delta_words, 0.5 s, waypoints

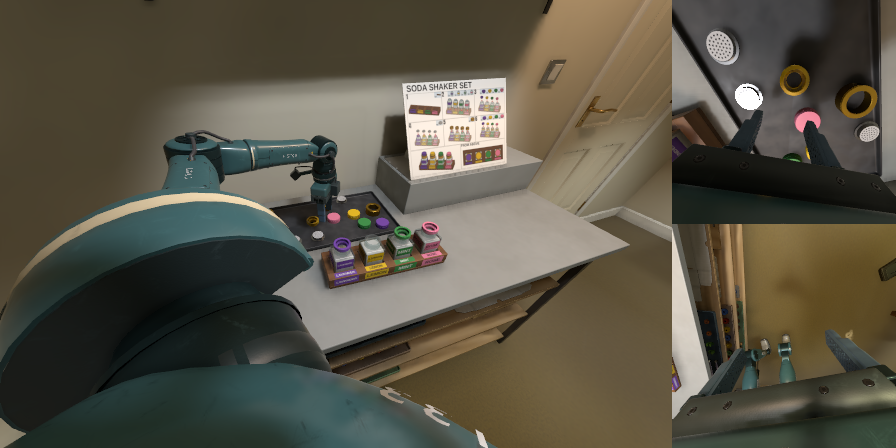R 522 228 26, 0 100 0, 59 0 -81, 110. L -34 439 585, 0 100 0, 28 0 96, 58. Base. Head 54 40. Camera 509, 0 64 77, 100 0 0

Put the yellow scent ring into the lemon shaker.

R right 0 L left 47 down 18 away 19 cw 1 E499500
